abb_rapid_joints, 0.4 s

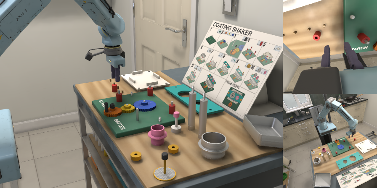R joints -18 46 14 88 -29 55 22, 577 255 956, 0 0 -100, 0 -100 0, 34. Torso joints 578. Camera 201 -891 1367, 36 85 -38, 92 -40 -2
MoveAbsJ [-17.6,46.5,14.0,88.2,-28.7,55.1,22.4], vmax, fine, tool0;
g_MoveTo 33.6;
Set_torso [578.1];

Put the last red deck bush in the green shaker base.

MoveAbsJ [-22.9,52.6,13.0,79.6,-29.2,57.7,24.7], vmax, fine, tool0;
